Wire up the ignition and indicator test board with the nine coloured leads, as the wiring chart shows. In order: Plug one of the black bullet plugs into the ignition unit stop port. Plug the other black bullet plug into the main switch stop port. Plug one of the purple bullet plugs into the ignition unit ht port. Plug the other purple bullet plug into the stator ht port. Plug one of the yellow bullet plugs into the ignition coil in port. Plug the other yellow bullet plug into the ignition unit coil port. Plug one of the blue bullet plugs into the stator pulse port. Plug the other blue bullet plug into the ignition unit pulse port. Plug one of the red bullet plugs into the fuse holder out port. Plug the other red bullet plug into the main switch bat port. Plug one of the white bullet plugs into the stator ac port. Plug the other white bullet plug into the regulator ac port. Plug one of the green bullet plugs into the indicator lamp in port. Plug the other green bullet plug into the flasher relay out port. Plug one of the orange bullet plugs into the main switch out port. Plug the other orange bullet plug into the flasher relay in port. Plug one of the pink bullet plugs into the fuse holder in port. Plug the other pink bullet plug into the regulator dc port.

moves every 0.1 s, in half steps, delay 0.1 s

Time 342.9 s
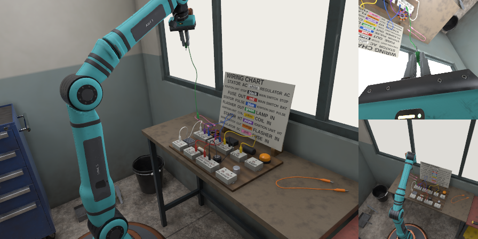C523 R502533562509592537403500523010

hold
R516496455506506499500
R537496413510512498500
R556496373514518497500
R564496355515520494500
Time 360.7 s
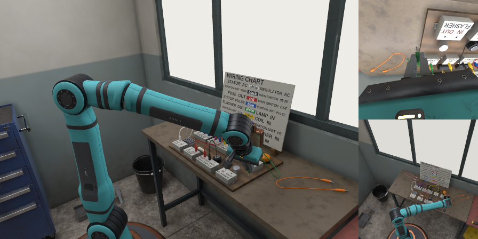C523 R550639457529589536422500563009

R454488538533528468500
R454490538531528468500
R452490537528528466500
R453492536527528465500
R460502529522524471500
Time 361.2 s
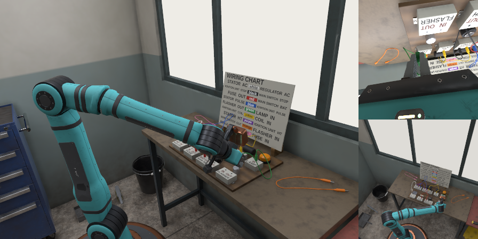C523 R542637465553572545435500576009

R470514522516518477500
R482516511510512487500
R489512505
hold
hold
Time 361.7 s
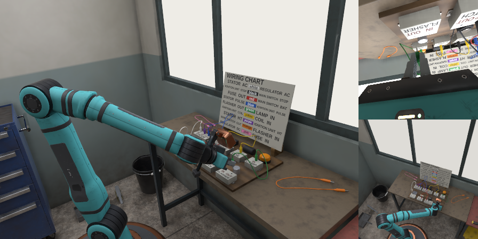C523 R537639469568558545445500583009

hold
hold
R494508498501500498500
R491520496
R489526495502500497500
R493528496
